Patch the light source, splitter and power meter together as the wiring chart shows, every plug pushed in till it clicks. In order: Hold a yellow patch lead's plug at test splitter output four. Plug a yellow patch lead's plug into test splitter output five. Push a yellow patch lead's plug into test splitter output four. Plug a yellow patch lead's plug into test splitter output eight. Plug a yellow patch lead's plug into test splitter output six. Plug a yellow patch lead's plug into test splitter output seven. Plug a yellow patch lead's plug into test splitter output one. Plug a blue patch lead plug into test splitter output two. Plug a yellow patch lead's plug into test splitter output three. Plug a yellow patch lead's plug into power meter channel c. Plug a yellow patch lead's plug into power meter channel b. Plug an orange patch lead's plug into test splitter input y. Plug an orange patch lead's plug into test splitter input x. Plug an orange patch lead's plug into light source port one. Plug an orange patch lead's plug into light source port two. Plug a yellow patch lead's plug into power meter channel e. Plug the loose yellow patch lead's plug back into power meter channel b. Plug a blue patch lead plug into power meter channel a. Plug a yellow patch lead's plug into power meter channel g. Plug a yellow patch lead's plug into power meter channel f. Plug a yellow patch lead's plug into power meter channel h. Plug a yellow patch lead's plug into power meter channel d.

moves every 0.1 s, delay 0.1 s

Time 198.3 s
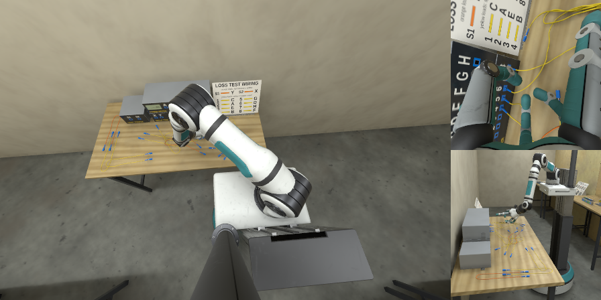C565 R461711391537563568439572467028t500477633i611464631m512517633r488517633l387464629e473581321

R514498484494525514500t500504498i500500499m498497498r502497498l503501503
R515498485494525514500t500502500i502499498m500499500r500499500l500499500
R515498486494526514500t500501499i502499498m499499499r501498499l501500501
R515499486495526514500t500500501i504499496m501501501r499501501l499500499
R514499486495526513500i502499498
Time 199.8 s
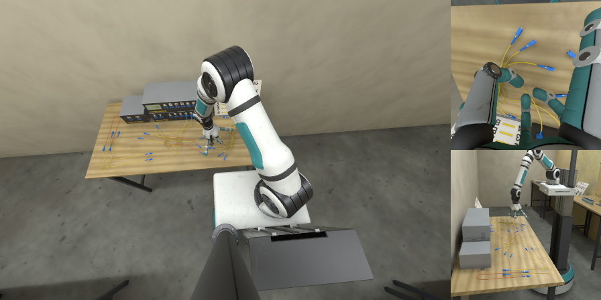C565 R481711366521597493438519576024t500480632i613463629m512516632r488516633l387464629e496562329

R514500486496528507500
R514500486496528506500
R514501486497528505500
R514503486497528505500
R513506486496528504500
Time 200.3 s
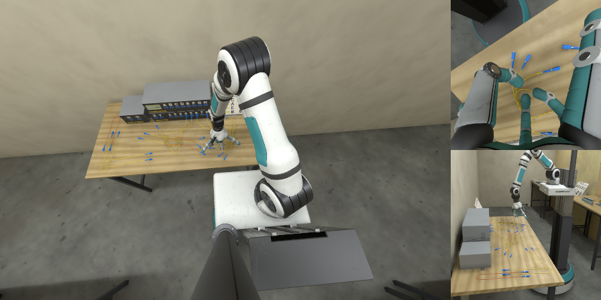C565 R487712358503598481484520597024t500480632i613463629m512516632r488516633l387464629e505559332

R513507487496528503500
R512509488496528502500
R511512488496528501500
R510514489496529501500
R509516490496524500500
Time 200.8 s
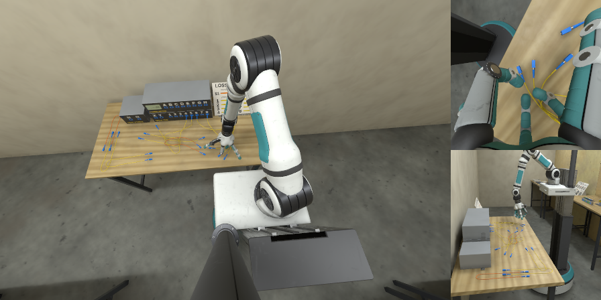C565 R493718352487596476535527590024t500480632i613463629m512516632r488516633l387464629e512560336

R510519490496514499500
R508516491497506499500
R505508495
R502501498
hold
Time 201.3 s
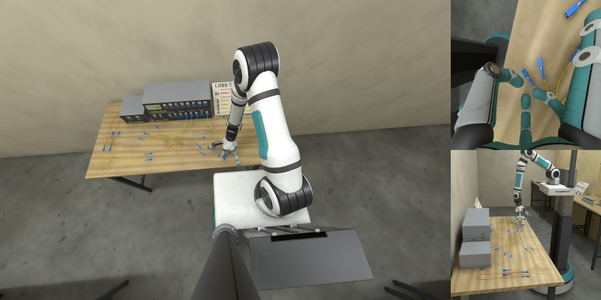C565 R496725348483595474552531580024t500480632i613463629m512516632r488516633l387464629e514566341

hold
R501508499
R501517499499499500500
R501521500
R501519500500499500500
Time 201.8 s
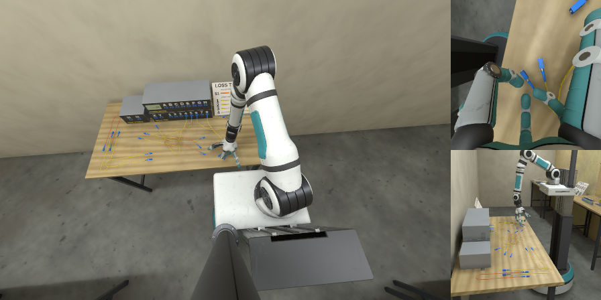C565 R496730348484595473551531580024t500480632i613463629m512516632r488516633l387464629e514570344

R501515499
R501510498
hold
R501501499
Rm500501501
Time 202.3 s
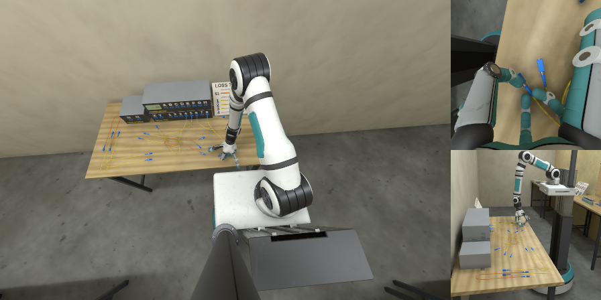C565 R496736348484595474551531581023t500480632i613463629m512515632r488516633l387464629e512576347

hold
R501500499t500501500m499500501r501499500
Rt500505500m497497501r503496500
hold
Rt500505500m497497500r503496500
Rt500501499i499500501m498498499r501499499l501500501
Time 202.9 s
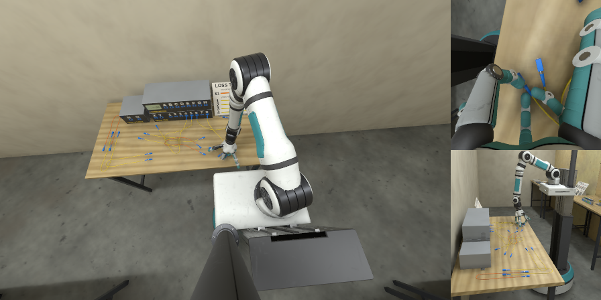C565 R496736349484595474551531581017t500484632i613463629m510513633r490513633l387464629e512576347

Rt500501500i500500499m499499500r501499500l500499500
Ri499500500m499499499r501499499l501500500
Rt500503498i497501503m498498498r502498498l503501503
Rt500504498i495502504m497497498r503497498l506502505
Rt500503498i494502505l506502505
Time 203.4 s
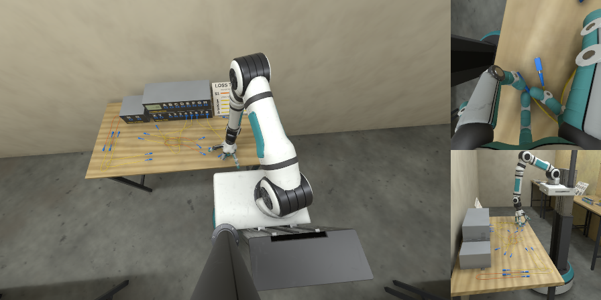C565 R496736348484595474551531581012t500487632i612464630m509511632r491511632l389463630e512576347

Ri494502505l506502505
Ri494502505l506502505
R501499499t500499502i494502504m499500500r501500500l506502504
R501495499i494502504l504502503
R501487499i498500501m499501500l501501500
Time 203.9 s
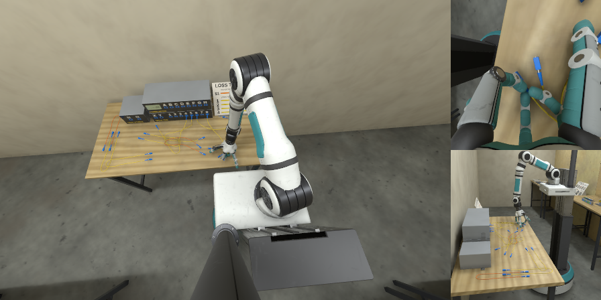C565 R496736348484595473550531581008t500490630i602467638m508509632r492509632l398466638e512576347

R501470499i502499499l498500498
R501462499t500499501i505498497l496499497
R501476499i506498496m499500500r501500500l495498496
R501493499i505499496l495498496
Ri504499497l495498497
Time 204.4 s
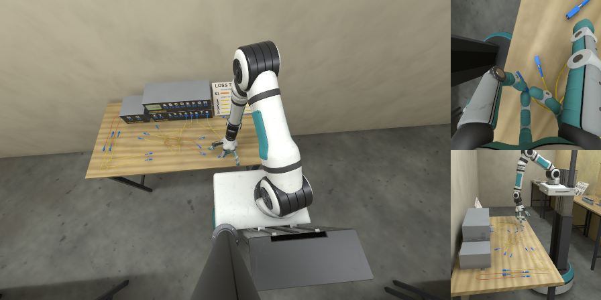C565 R496724348484595474550531581009t500488632i605466636m509510632r492510632l396466636e514565341

Ri503499497m499500500r501500500l496499497
R501499499i502499498
Ri502499498l499500499
Ri502499498l509503507
Ri495502504l513504509
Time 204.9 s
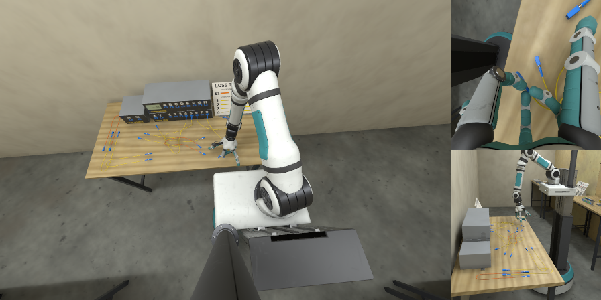C565 R496724348484595473550531581010t500488632i607465635m509510633r492510633l391465632e514565341

Ri490503508l513504509
Ri487504509l514504508
Ri487504508l514504507
Ri486505508l514505506
Ri486505507l514505506
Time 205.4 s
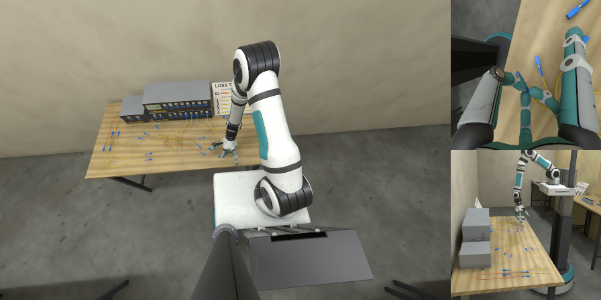C565 R496724348484595473550531581010t500488632i594469644m509510633r492510633l410471645e514565341

Ri486505506l515505505
Ri485505505l515505504
Ri485505505l515505503
hold
hold
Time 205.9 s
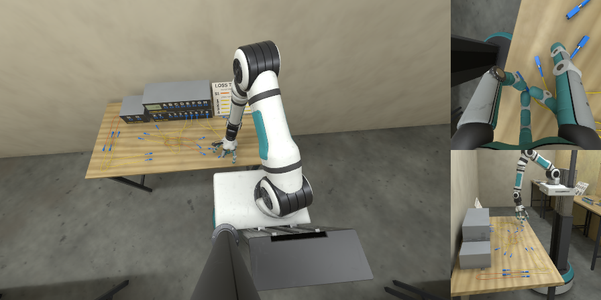C565 R496724348484595473550531581010t500488632i572477653m509510633r492510633l432478652e514565341

Ri506498498l500500499
Ri495501501l515505501
Ri485505502
Ri485505503l515505500
Ri485505502l515505499
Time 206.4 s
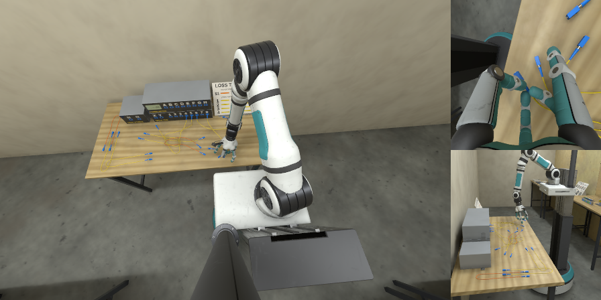C565 R496724348484595473550531581010t500488632i564479656m509510633r492510633l447483654e514565341

Ri484505500l515505498
Ri484505500l515505497
Ri486505499l514504497
hold
hold
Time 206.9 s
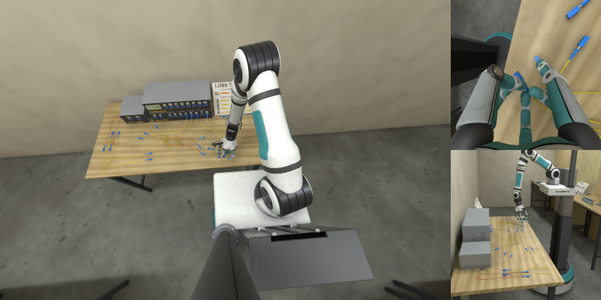C565 R496724348484595473550531581010t500488632i540487657m509510633r492510633l469490651e514565341

Ri506498499l511504497
Ri493502498l511504497
Ri491503498l509503497
Ri488504497
Ri492502497
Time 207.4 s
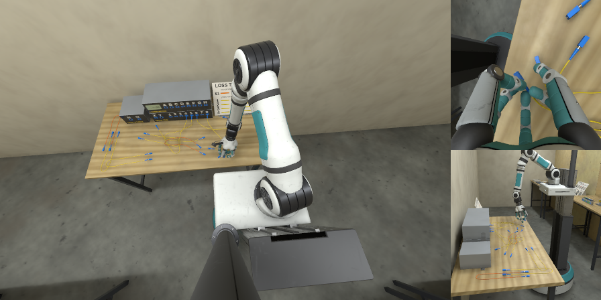C565 R496724348484595473550531581010t500488632i532490655m509510633r492510633l482494647e514565341

Ri494502498
Ri495502497
hold
hold
Rt500495508i491503498l506502500
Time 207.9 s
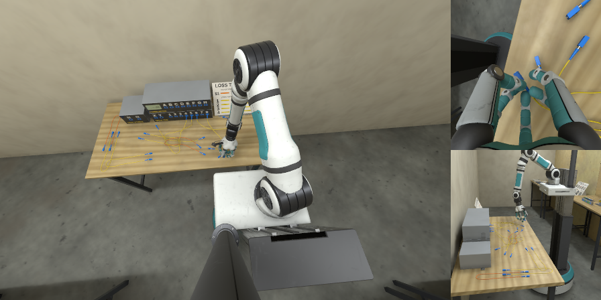C565 R496724348484595473550531581010t500488632i521493651m509510633r492510633l484495647e514565341

hold
Rt500495508i492502498l506502499
Rt500494507i492502497l505502500
Rt500493507
Rt500491506l504501500
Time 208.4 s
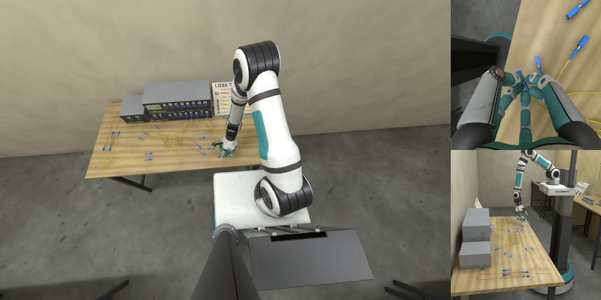C565 R496724348484595473550531581015t500481643i512496648m509511633r492510633l490497647e514565341

hold
hold
hold
Rt500503498i488504493m504505499r496505499l507502495
Ri487504492m506510506r494509506l508502495
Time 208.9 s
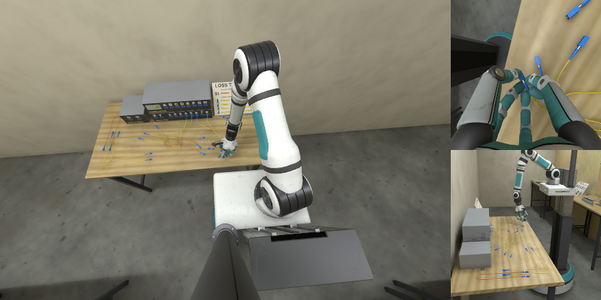C565 R496724348484595473550531581021t500472649i511497648m509511633r492510633l491497648e514565341

Ri488503493m506510506r494510506l507501496
Ri491501495m505507505r495508505l508499496
Rm503504504r497505504
Rr498502503
hold
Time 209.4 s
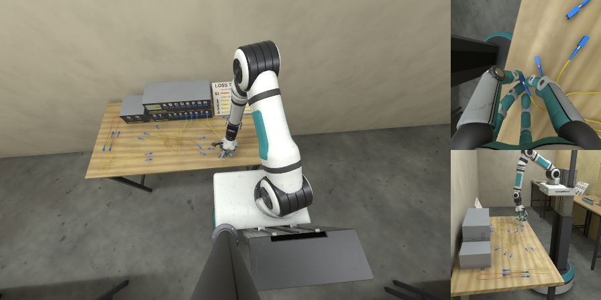C565 R496724348484595473550531581036t500475647i508499646m516521639r484521639l490499647e514565341

hold
hold
Rt500508500
hold
Rt500509499
Rt500511498
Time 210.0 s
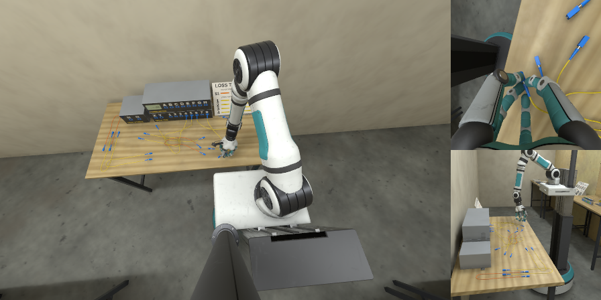C565 R496724348484595473550531581034t500481648i508499646m517523641r483522641l490499647e514565341

Rt500512497
Rt500510496
hold
hold
hold
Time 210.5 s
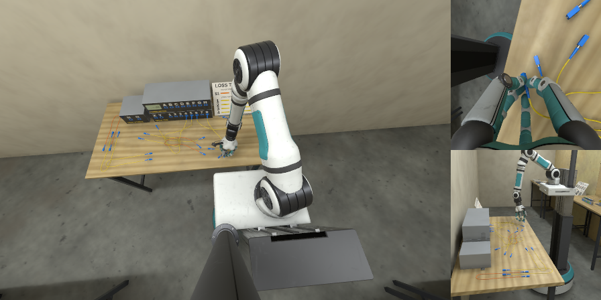C565 R496724348484595473550531581029t500489646i509502646m517523641r483522641l490500647e514565341

R497492505504496501500
R494486510507490502500
R493484511510483503500
R493486510512477503500
R493487510513474502500
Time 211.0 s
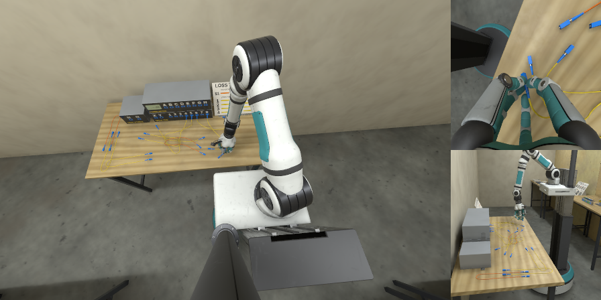C565 R493719353485597482533522592029t500489646i509502646m517523641r483522641l490500647e514561337

R493487510514473501500
R492488511514473501500
R492490511513473500500
R492492513512473499500
R491493514512473499500
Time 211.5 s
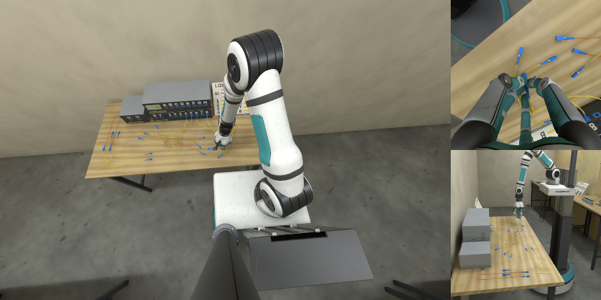C565 R489713360489599500482498598029t500489646i509502646m517523641r483522641l490500647e511554330

R491495514513473499500
R491497514513473498500
R491498515512473497500
R491499515511474497500
R493499511510479497500
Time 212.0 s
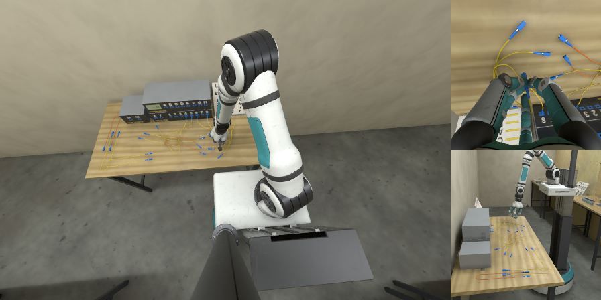C565 R483711369489598516436480574029t500489646i509502646m517523641r483522641l490500647e507554328

R495499508508484498500
R496499506506487497500
R496499507506487497500
R494499511509482495500
R492500514511477494500
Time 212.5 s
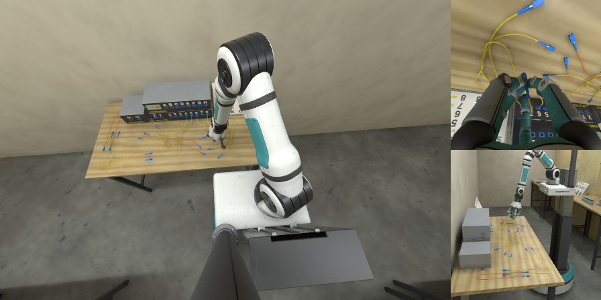C565 R480711374487596526416476548029t500489646i509502646m517523641r483522641l490500647e505555328

R490500515512475493500
R490499515513474492500
R490499515513474492500
R490499516513474491500
R490499517514475491500
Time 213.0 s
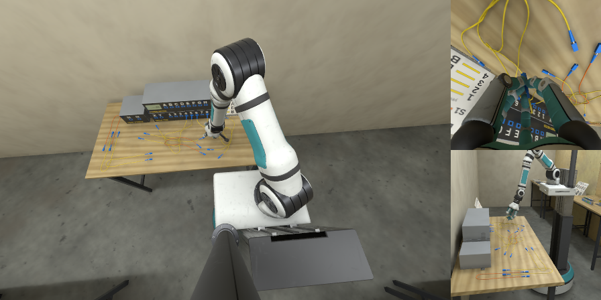C565 R473711385485589542401487492029t500489646i509502646m517523641r484522641l490500647e501559330

R490499516514476490500
R490500516514476489500
R490499516514476489500
R490500516515477489500
R490499517515477488500
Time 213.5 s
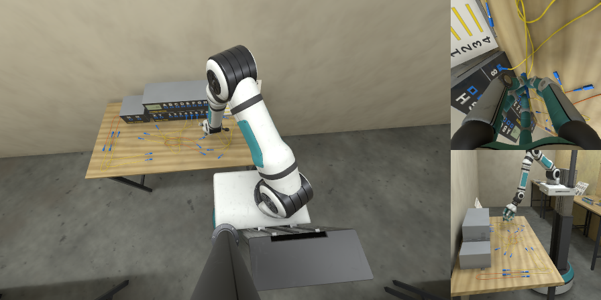C565 R468711394480581555413511452029t500489646i509502646m517523641r484522641l490500647e499563332

R490501516515478487500
R490502517516478487500
R490504516516479486500
R490506516516479485500
R491509515516480485500
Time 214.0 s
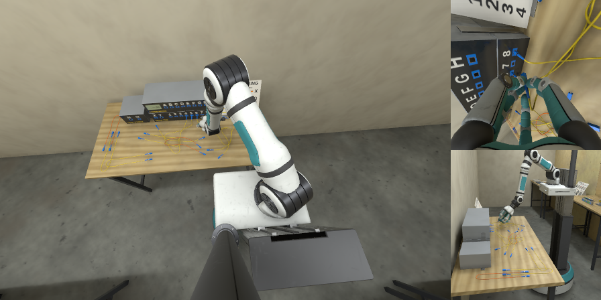C565 R461713404474569567446547431028t500489646i509502646m517523641r484522641l490500647e496571335

R492511515516481484500
R492513514517481484500
R492514513516482484500
R492516513512488489500
R492516513507495496500
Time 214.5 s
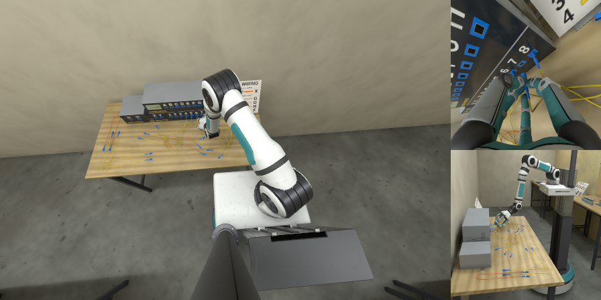C565 R456720412468557575489577437028t500489646i509502646m517523641r484522641l490500647e492585340

R495511508503498500500
hold
hold
hold
hold
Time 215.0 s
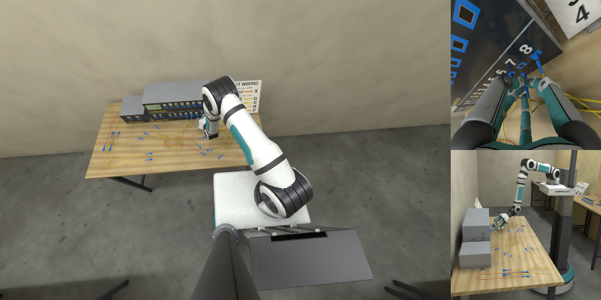C565 R454724415467555577492580440028t500489646i509502646m517523641r484522641l490500647e491592342

R501499505502500497500
R501499511503499494500
R500499510502499495500
R500499506
R500499504
